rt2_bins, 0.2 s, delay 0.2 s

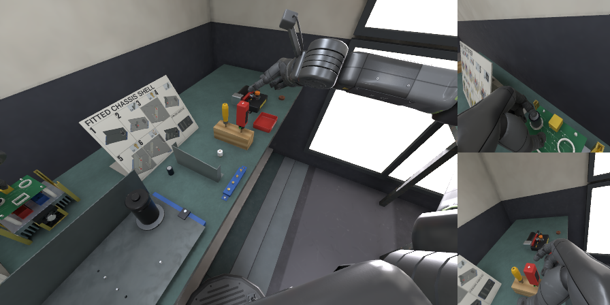R 536 -257 383, 55 54 -64, 71 -71 0, 47, tips 15 4 125, 15 89 125, 6 44 74, -10 40 66, -21 39 60. L 507 559 183, 39 15 -91, 33 -94 -1, 18, tips 16 -23 124, 16 -68 124, 6 -44 74, -10 -40 66, -22 -39 59. Base. Head -16 47. Camera 57 -31 632, 66 -18 -73, -27 -96 -1

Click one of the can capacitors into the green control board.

0 128 128 128 128 128 128 130 128 128 128 128 128 128 128 128 128 128 128 128 128 128 128 128 128 124 128 128 128 205 128 128 128 127 127 129 128 128 128 128 128 128 128 128 128 128 128 128 128 128
